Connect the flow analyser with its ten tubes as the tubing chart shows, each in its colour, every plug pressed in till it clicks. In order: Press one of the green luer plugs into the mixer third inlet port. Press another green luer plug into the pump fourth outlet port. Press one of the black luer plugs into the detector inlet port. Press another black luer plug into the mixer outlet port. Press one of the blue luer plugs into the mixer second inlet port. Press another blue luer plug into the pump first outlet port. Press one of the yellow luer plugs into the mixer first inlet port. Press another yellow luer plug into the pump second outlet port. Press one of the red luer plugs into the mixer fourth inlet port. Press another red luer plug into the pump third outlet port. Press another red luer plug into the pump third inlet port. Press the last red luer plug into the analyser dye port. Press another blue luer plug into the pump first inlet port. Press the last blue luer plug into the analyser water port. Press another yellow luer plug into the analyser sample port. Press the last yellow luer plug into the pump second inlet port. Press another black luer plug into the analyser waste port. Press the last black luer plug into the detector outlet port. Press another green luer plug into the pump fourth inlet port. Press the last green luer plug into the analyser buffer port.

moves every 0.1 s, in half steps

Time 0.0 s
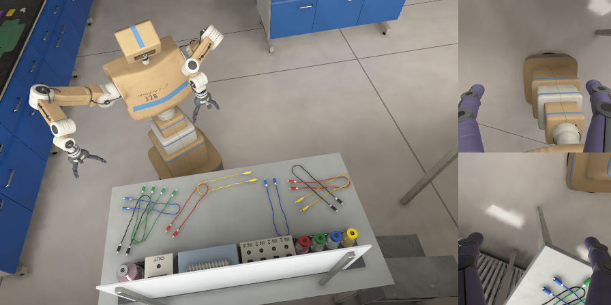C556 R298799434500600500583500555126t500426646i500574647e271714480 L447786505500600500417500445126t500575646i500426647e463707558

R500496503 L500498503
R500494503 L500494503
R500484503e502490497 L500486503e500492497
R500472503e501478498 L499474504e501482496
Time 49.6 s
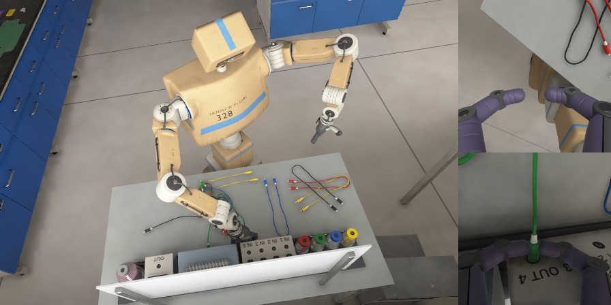C556 R497819343531595492595470511009t500486629i500512630e432721365 L585787457489599508435500424021t500519630i500481631e603690497

Rt500495499i500504499
R499498502t500493500i500507500
Ri500507500
R498494503t500498501i500505501
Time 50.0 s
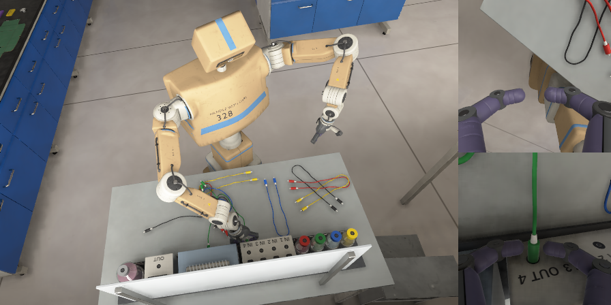C556 R497820343531595492595470511022t500479629i500518630e432721365 L585787456489599509435500424021t500519630i500481631e603690497

R492482514t500501501e494484498
R486468527
R487460536
R490458535500496500500
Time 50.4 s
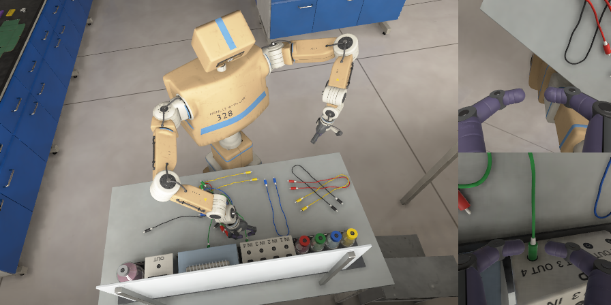C556 R494813348531595492595470512022t500480630i500519630e428717364 L585787457489599509435500424021t500519630i500481631e603689496

R496456537498480503500
R498456542492462507500
R498460537488446508500
R496466530487434510500e517464498
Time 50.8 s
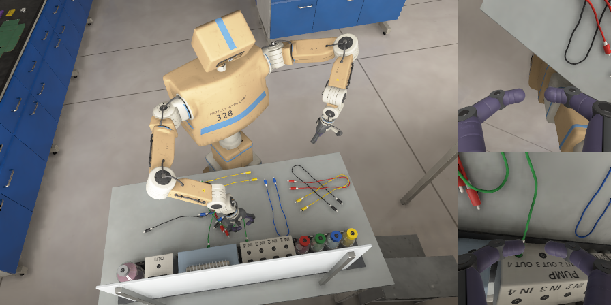C556 R494805356529596494587476543022t500481630i500519630e426710363 L585787456489599509435500424021t500519630i500481631e603690496

R494472526487428510500e517466501
R491474524487428510500e514466501
R488476521487428510500
R485478519488428508500
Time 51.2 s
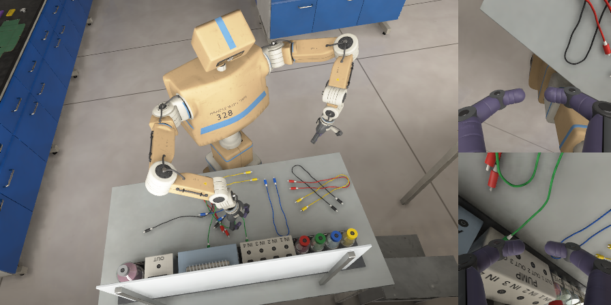C556 R492800361524597499552488584022t500481630i500519630e428702363 L585787456489599509435500424021t500519630i500481631e603689496

R485480516489428507500
R483482515489428507500
R482484513489428507500
R480484512489428507500e503488502
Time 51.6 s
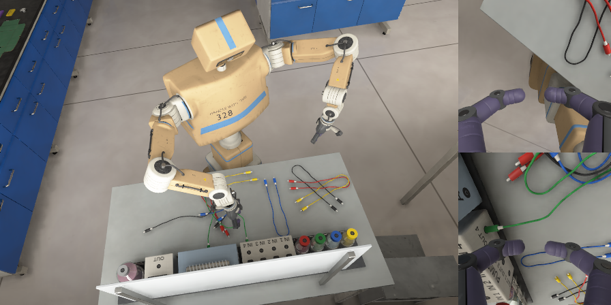C556 R488796363519598502502498600022t500481630i500519630e429698364 L585787456489599509435500424021t500519630i500481631e603689496

R479486514492428507500
R477486513493426505500
R477486510493426505500e502494501
R475488508495428506500
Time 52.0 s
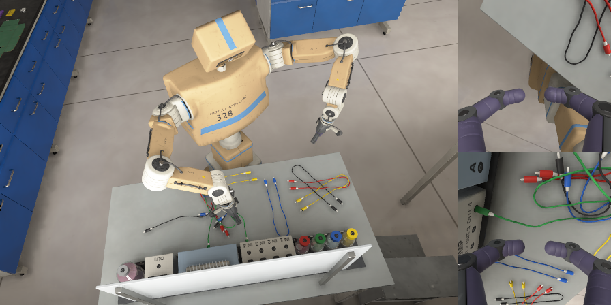C556 R483794365512599505449502586022t500481630i500519630e428695364 L585787457489599509435500424021t500519630i500481631e603690496

R474490510496426505500
R476488511498424503500e502496501
R474488510498426503500e502498501
R474488510499428504500e498502499
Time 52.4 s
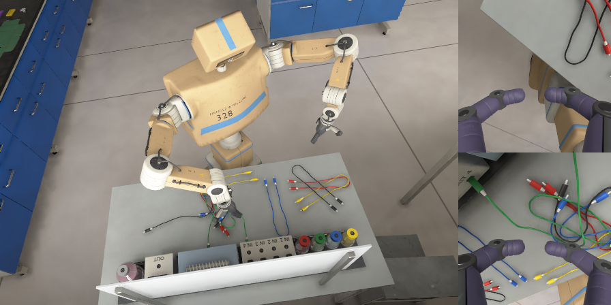C556 R478792367506599508411501546022t500481630i500519630e427694365 L585787456489599509435500424021t500519630i500481631e603690496

R471486510500426503500e497498500
R470486512502428501500e500492503
R467484512503426502500e496488502
R464484513504428501500e492496501
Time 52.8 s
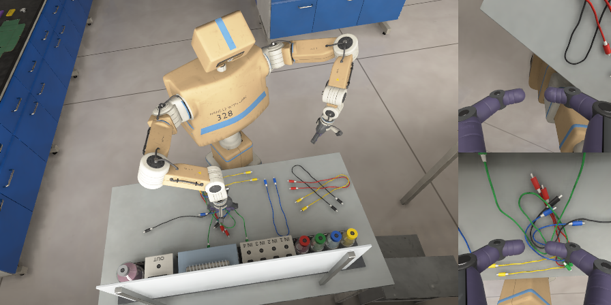C556 R471789369499599511400500493022t500481630i500519630e425692365 L585787456489599509435500424021t500519630i500481631e603690496

R464484513504436501500e487498500
R467484512504448501500
R480490509504472501500
hold
